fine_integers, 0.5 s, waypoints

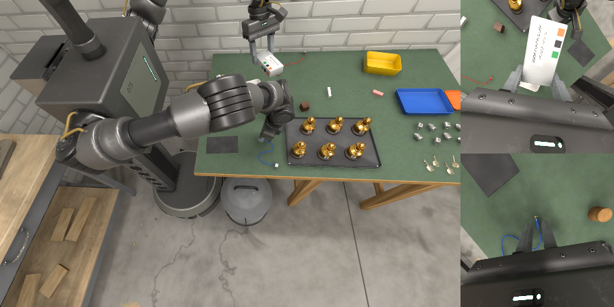R 536 -31 32, -24 8 -97, 30 96 1, 20. L 523 145 279, 13 -23 -97, -86 -50 0, 54. Base. Camera 474 -464 737, -9 44 -89, 100 5 -7
53577,-3081,3183,-4305,-28514,-642,1959,52266,14520,27895,25911,-14905,3420,5361,0,0,0

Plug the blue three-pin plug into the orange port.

53448,-3126,1142,-4431,-28413,-593,1963,52258,14528,27935,25909,-14895,3439,4000,5,0,2
